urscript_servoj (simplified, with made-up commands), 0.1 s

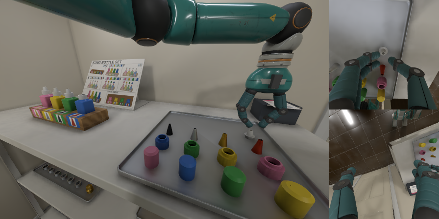R joints -15 141 45 87 -44 97 117, 398 -317 368, 1 0 -100, 0 100 0, 126, tips 0 -75 146, 12 74 147, -12 74 147. L joints 93 26 -69 59 -95 90 -20, 570 34 64, 0 -1 -100, 31 -95 1, 17, tips 0 18 146, 12 -17 147, -12 -16 147. Torso joints 473. Base. Head 39 20. Camera 180 59 206, 73 59 -34, 63 -78 0
right: servoj([-0.2661, 2.4656, 0.7802, 1.5202, -0.7710, 1.6858, 2.0470])
right: rq_move(0)
right: set_thumb([0.000, -0.075, 0.146])
right: set_index([0.012, 0.074, 0.147])
right: set_middle([-0.012, 0.074, 0.147])
left: servoj([1.6305, 0.4584, -1.2070, 1.0320, -1.6630, 1.5627, -0.3570])
left: rq_move(220)
left: set_thumb([0.000, 0.018, 0.146])
left: set_index([0.012, -0.017, 0.147])
left: set_middle([-0.012, -0.016, 0.147])
set_torso([0.473])
set_base([0.000, 0.000, 0.0000])
set_head([0.6797, 0.3484])

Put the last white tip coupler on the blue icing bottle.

left: servoj([1.6037, 0.4451, -1.2211, 1.0168, -1.6782, 1.5312, -0.3657])
left: set_middle([-0.012, -0.017, 0.146])
set_base([0.000, 0.000, 0.0002])
